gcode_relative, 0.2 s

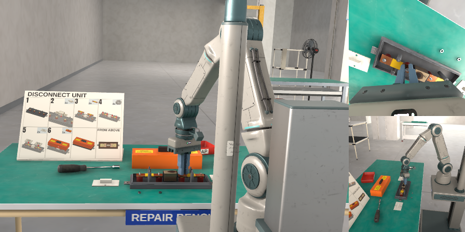R 429 167 900, 0 0 -100, -48 88 0, 9. Base. Camera -860 358 1339, 98 -12 -18, -11 -99 4

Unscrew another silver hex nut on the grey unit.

G91 G1 X1.5 Y-1.5 Z0.2 A0.0 B0.0 C16.4 S0.0
